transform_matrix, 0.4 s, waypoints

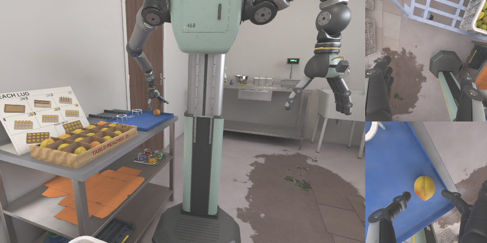R -470 -409 73, -16 13 -98, -76 62 21, 60, tips 0 -39 145, 23 102 129, 0 38 147, -23 102 130. L 430 365 304, 0 0 -100, 0 -100 0, 126, tips 0 76 145, 23 -74 147, 0 -74 147, -23 -74 147. Base. Camera 1098 89 421, -95 -17 -27, -18 98 2
right matrix: -0.634 -0.756 -0.161 -0.470 -0.773 0.622 0.127 -0.409 0.004 0.205 -0.979 0.073; gripper: 0.060; thumb: 0.000 -0.039 0.145; index: 0.023 0.102 0.129; middle: 0.000 0.038 0.147; ring: -0.023 0.102 0.130
left matrix: 1.000 0.000 -0.001 0.430 0.000 -1.000 -0.001 0.365 -0.001 0.001 -1.000 0.304; gripper: 0.126; thumb: 0.000 0.076 0.145; index: 0.023 -0.074 0.147; middle: 0.000 -0.074 0.147; ring: -0.023 -0.074 0.147
base: 0.000 0.000 0.000

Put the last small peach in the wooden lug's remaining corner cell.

right matrix: -0.634 -0.756 -0.163 -0.474 -0.773 0.622 0.125 -0.407 0.007 0.205 -0.979 0.045; gripper: 0.038; thumb: 0.000 -0.027 0.145; index: 0.023 0.102 0.130; middle: 0.000 0.026 0.147; ring: -0.023 0.103 0.129
